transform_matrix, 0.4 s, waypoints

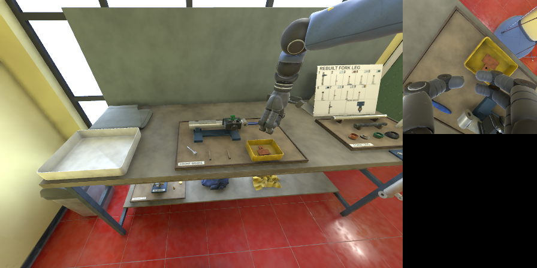R 651 -295 96, -12 -1 -99, -66 74 7, 20, tips 0 -22 157, 15 21 159, -15 21 160. Base. Camera 141 -2 484, 77 3 -64, 4 -100 0
matrix: -0.738 -0.664 -0.124 0.651 -0.668 0.744 -0.015 -0.295 0.102 0.072 -0.992 0.096; gripper: 0.020; thumb: 0.000 -0.022 0.157; index: 0.015 0.021 0.159; middle: -0.015 0.021 0.160
base: 0.000 0.000 0.000

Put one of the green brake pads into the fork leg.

matrix: -0.687 -0.726 -0.044 0.739 -0.726 0.687 -0.005 -0.318 0.034 0.029 -0.999 0.093; gripper: 0.015; thumb: 0.000 -0.018 0.157; index: 0.015 0.017 0.158; middle: -0.015 0.017 0.158
